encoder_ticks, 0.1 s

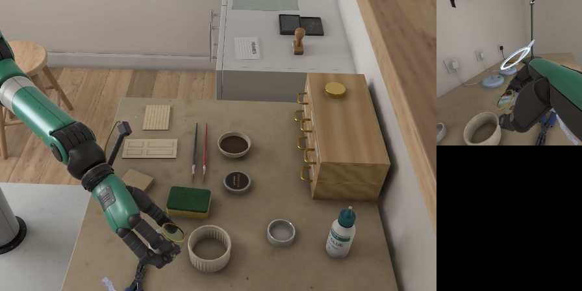R joints 43 -10 103 -4 -25 51, 521 -364 110, 72 -10 -69, 13 -95 27, 50, tips 22 21 153, 29 89 155, 5 94 154. Camera 640 -874 869, -3 71 -70, 100 5 0
2541,1930,3216,2005,1760,2627,50,22,21,153,29,89,155,5,94,154

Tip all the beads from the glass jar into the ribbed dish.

2538,1931,3217,1995,1756,2631,35,24,52,146,29,69,149,6,82,151
